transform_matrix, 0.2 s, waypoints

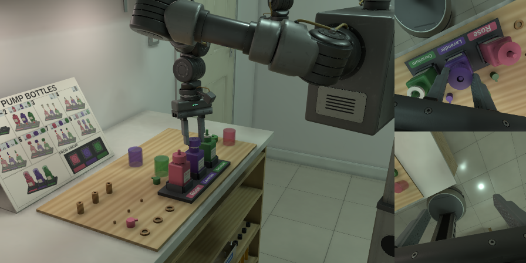R 488 -312 299, 0 0 -100, 0 -100 0, 110. L 437 251 138, -13 6 -99, 42 91 0, 38. Base. Camera -285 1118 595, 59 -72 -36, -77 -63 0
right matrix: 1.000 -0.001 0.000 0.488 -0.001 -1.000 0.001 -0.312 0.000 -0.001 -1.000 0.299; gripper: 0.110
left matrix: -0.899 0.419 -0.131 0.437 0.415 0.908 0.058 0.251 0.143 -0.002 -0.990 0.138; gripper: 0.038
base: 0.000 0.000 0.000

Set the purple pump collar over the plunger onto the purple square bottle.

right matrix: 1.000 -0.001 -0.001 0.489 -0.001 -1.000 0.000 -0.311 -0.001 0.000 -1.000 0.298
left matrix: -0.899 0.419 -0.130 0.437 0.415 0.908 0.055 0.250 0.141 -0.004 -0.990 0.132; gripper: 0.028
